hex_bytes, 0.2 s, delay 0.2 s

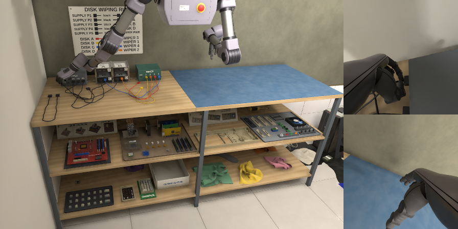R 306 548 1939, 0 100 0, 8 0 100, 96, tips 15 -12 123, 26 105 124, 5 106 125, -16 106 122, -40 102 103. L -707 707 1697, -24 96 15, 81 11 58, 0, tips 15 -38 108, 21 -51 109, 5 -45 65, -12 -42 58, -28 -39 53. Base. Camera 736, 2 47 88, 100 -3 0

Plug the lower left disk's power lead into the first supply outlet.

800800800800800800000800800800800800800800800800800800800800800800800800800800800800EEA80080B7FE8008008008007FE8118008008007F67FA812800800800
